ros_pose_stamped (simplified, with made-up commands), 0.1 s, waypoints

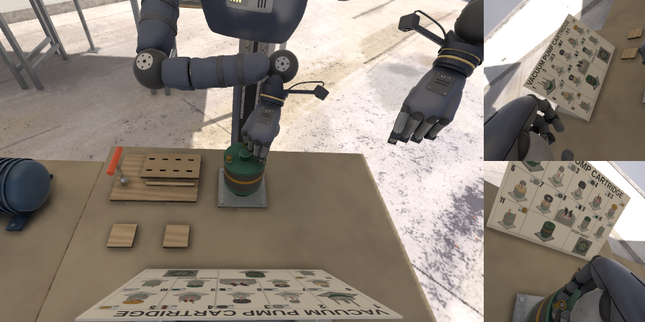R 408 121 997, 3 1 -100, 99 -16 3, 1, tips 14 35 124, 16 57 125, 7 45 63, -10 43 56, -22 42 50. L 418 371 1150, 1 0 -100, -91 42 -1, 15, tips 17 -26 106, 17 -68 108, 7 -44 74, -10 -40 66, -21 -39 59. Base. Camera 865 144 1490, -65 -11 -75, -23 97 6
right_pose: {position: {x: 0.4075, y: 0.1207, z: 0.9967}, orientation: {x: 0.763, y: 0.647, z: 0.014, w: 0.006}}
right_gripper: {position: 0.0013}
right_thumb: {thumb_x: 0.0144, thumb_y: 0.0350, thumb_z: 0.1241}
right_index: {index_x: 0.0159, index_y: 0.0574, index_z: 0.1251}
right_middle: {middle_x: 0.0068, middle_y: 0.0452, middle_z: 0.0630}
right_ring: {ring_x: -0.0100, ring_y: 0.0430, ring_z: 0.0559}
right_little: {little_x: -0.0219, little_y: 0.0420, little_z: 0.0504}
left_pose: {position: {x: 0.4181, y: 0.3707, z: 1.1501}, orientation: {x: -0.538, y: 0.843, z: -0.004, w: 0.002}}
left_gripper: {position: 0.0146}
left_thumb: {thumb_x: 0.0174, thumb_y: -0.0262, thumb_z: 0.1061}
left_index: {index_x: 0.0173, index_y: -0.0677, index_z: 0.1082}
left_middle: {middle_x: 0.0066, middle_y: -0.0437, middle_z: 0.0738}
left_ring: {ring_x: -0.0101, ring_y: -0.0403, ring_z: 0.0662}
left_little: {little_x: -0.0211, little_y: -0.0390, little_z: 0.0594}
base: {forward: 0.0000, left: 0.0000, turn_left: 0.000}

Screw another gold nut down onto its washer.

right_pose: {position: {x: 0.4061, y: 0.1211, z: 0.9965}, orientation: {x: 0.833, y: 0.553, z: 0.010, w: 0.012}}
right_gripper: {position: 0.0008}
right_thumb: {thumb_x: 0.0165, thumb_y: 0.0509, thumb_z: 0.1186}
right_index: {index_x: 0.0187, index_y: 0.0414, index_z: 0.1187}
right_ring: {ring_x: -0.0101, ring_y: 0.0433, ring_z: 0.0558}
right_little: {little_x: -0.0214, little_y: 0.0416, little_z: 0.0507}
left_pose: {position: {x: 0.4182, y: 0.3708, z: 1.1499}, orientation: {x: -0.531, y: 0.848, z: -0.003, w: 0.002}}
left_gripper: {position: 0.0152}
left_thumb: {thumb_x: 0.0173, thumb_y: -0.0255, thumb_z: 0.1068}
left_index: {index_x: 0.0173, index_y: -0.0682, index_z: 0.1081}
left_middle: {middle_x: 0.0066, middle_y: -0.0438, middle_z: 0.0737}
left_ring: {ring_x: -0.0101, ring_y: -0.0395, ring_z: 0.0660}
left_little: {little_x: -0.0214, little_y: -0.0394, little_z: 0.0590}
base: {forward: 0.0005, left: 0.0000, turn_left: 0.000}
